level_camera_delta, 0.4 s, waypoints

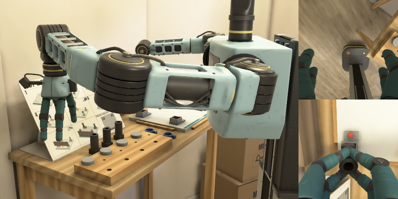R -32 413 1575, -4 98 19, 84 14 -53, 0, tips 20 -4 130, 19 7 131, -19 6 131, -19 -5 131. L -227 304 836, 0 100 0, 6 0 100, 112, tips 19 66 131, 19 -66 131, -19 -66 131, -19 66 131. Base. Camera 512, 0 27 96, 100 0 0

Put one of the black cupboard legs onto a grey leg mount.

R501508500500500500500t498510495i500481490m500484491r500518490 L500500499500500500500 B501500500
